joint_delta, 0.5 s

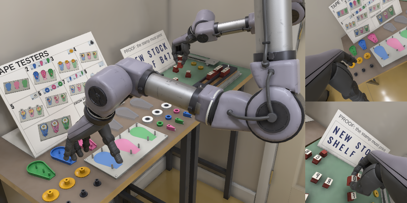R joints -20 19 94 -5 -41 39, 359 -427 86, 1 0 -100, 91 -41 1, 3, tips 14 33 124, 21 58 125, 5 44 68, -11 40 61, -27 38 55. L joints -20 22 118 23 -70 -2, 338 334 167, -19 1 -98, -96 21 19, 96, tips 15 12 123, 26 -105 124, 5 -106 125, -16 -106 122, -40 -102 103. Torso joints 683. Base. Camera -23 907 708, 31 -80 -51, -94 -35 -2

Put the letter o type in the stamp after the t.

R352459629404409634497t503511497i499490496m500500495r500501496l500501496 L501499500499500499500 B500500500
